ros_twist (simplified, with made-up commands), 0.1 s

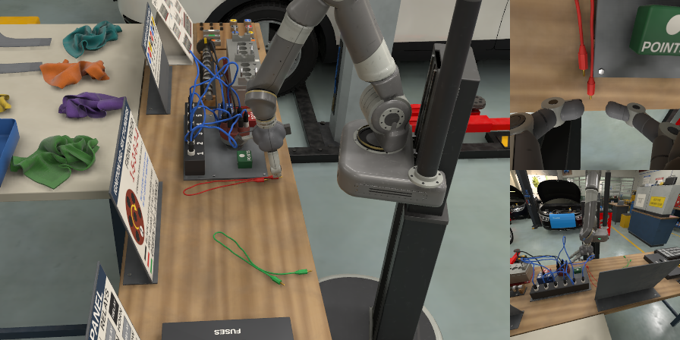R 354 -35 44, -18 -15 -97, 26 -96 10, 27, tips 0 -26 158, 30 124 157, 0 24 161, -30 125 157. Base. Camera 198 1501 1171, 11 -79 -60, -99 -17 3

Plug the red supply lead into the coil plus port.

twist: {linear: {x: 0.003, y: 0.004, z: -0.102}, angular: {x: -0.08, y: 0.07, z: -0.05}}
gripper: {position: 0.026}
thumb: {thumb_x: 0.000, thumb_y: 0.000, thumb_z: 0.000}
index: {index_x: 0.000, index_y: 0.000, index_z: 0.000}
middle: {middle_x: 0.000, middle_y: 0.000, middle_z: 0.000}
ring: {ring_x: 0.000, ring_y: 0.000, ring_z: 0.000}
cmd_vel: {linear: {x: 0.000, y: 0.000}, angular: {z: 0.00}}
